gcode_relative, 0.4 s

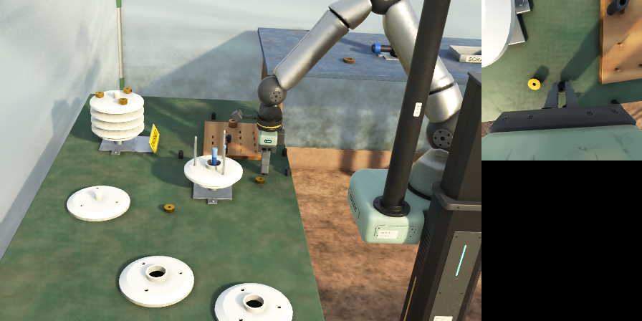R 137 448 22, 0 0 -100, 100 -9 0, 12. Base. Camera -1235 608 774, 88 -6 -47, -3 -100 6

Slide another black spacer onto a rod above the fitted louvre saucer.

G91 G1 X0.0 Y0.0 Z23.9 A0.0 B0.0 C0.0 S0.0
